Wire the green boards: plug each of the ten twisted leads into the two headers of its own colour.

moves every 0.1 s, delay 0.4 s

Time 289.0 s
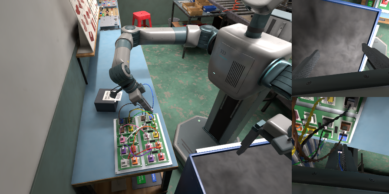C544 R506665390546589498485510598013e481601476 L576619295500600500455500589128e653577270

R501500501
hold
hold
hold
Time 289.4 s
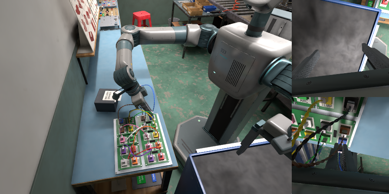C544 R506668390543590499485509598013e481601476 L576619295500600500455500589128e653577270

hold
R500500502
hold
hold
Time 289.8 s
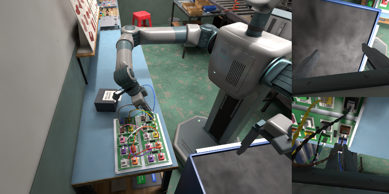C544 R506668390543590499485509598013e481601476 L576619295500600500455500589128e653577270

R499502502500500499500
R498504502
R498506502
R500506502
R502505505
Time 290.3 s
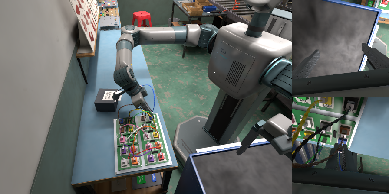C544 R506669390543590499485509598013e481602476 L576619295500600500455500589128e653577270

R503503507
R503503507503500496500
R501503505506500492500
R501503504510500488500
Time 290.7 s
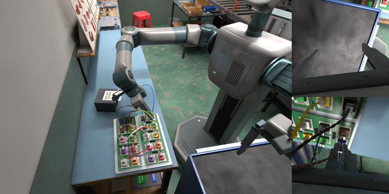C544 R506670390544590499485509598013e481603476 L576619295500600500455500589128e653577270

R501503503510499488500
R502505503508499492500
R502507502
R502508502
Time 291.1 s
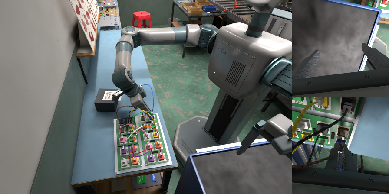C544 R506671391548587501486507599013e481605474 L576619294500600500455500589128e653577270

R502509502
R502508502
hold
hold
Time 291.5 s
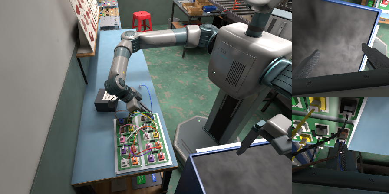C544 R505671391556582507486501599013e482607470 L576619295500600500455500589128e653577270

hold
hold
R502510503
R503514503500500501500
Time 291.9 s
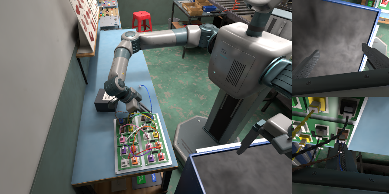C544 R505672391557582508486501599013e482607469 L576619295500600500455500589128e653577270

R503515503
hold
R502509503
R501504503501500500500
R500501502
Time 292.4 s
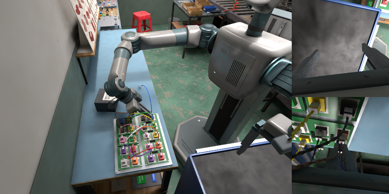C544 R505673391557582507486501599013e482608469 L576619295500600500455500589128e653577270

R500499502
hold
R500498502500500500500
hold
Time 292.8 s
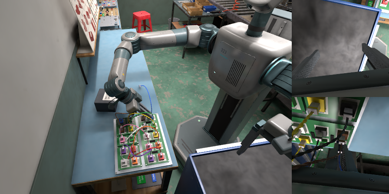C544 R505673390557582508486501599013e482608469 L576619295500600500455500589128e653577270

hold
R500498502501500500511
hold
hold
hold
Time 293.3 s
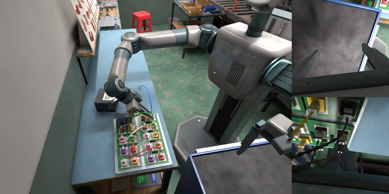C544 R505673390557582508486501599013e482608469 L576619295500600500455500589128e653577270

R500499501
R498497501
R495492500
R488482499
R481472498
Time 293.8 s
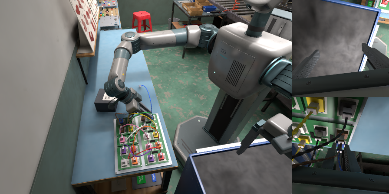C544 R505672391557582508486500599024e482608469 L576619295500600500455500589128e653577270

R474461497
R470454496
R467450495
R466449495500500500503
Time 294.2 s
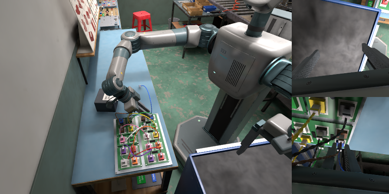C544 R502668390557582508486500599024e482605468 L576619295500600500455500589128e653577270

R465448496e508470475
R466449497499499500500e511461473
R471456502498496501500e511461476
R478466508497493502500e510465485
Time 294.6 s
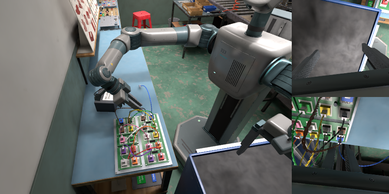C544 R491652389557582508486500599027e483597463 L576619295500600500455500589128e653577270

R488482517495488503500e505474501
R497495526494483503500
R503505533493480504500
R506510535492479504500
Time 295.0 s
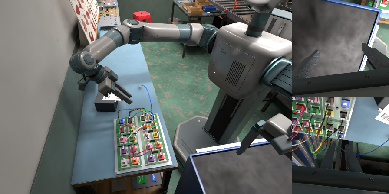C544 R480637388556582509482501598027e486584456 L576619295500600500455500589128e653577270

R507511535492478504500
R508512536492478504500
R508511536492478505500
R508511536492478505500
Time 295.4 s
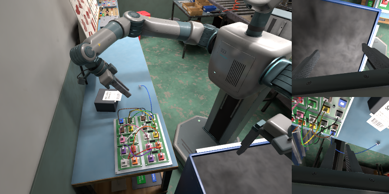C544 R480637398550585514462508592027e485580465 L576619295500600500455500589128e653577270

R508511535492478504500
R508512535492478504500
R507512536492478504500
R507511536492478504500
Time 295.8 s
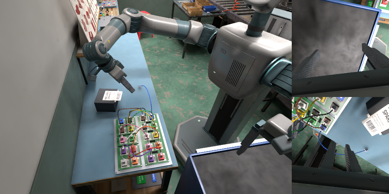C544 R483641409541590518439513578027e484580478 L576619295500600500455500589128e653577270

R508511536492478504500
R508511535492478504500
R508512535492479504500
R507512535492479504500e507507541
